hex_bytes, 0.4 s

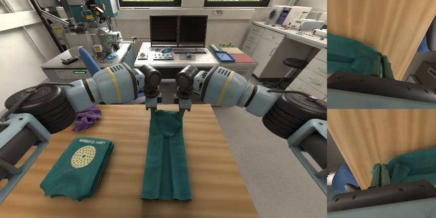R 92 431 408, 0 100 6, -1 6 -100, 4. L -52 430 414, 0 100 6, 0 -6 100, 7. Base. Head 0 45. Camera 517, 0 70 71, 100 0 0

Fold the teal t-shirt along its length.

7EC98260C8747FD802FFF80467960F7877FD800F25800800800800800
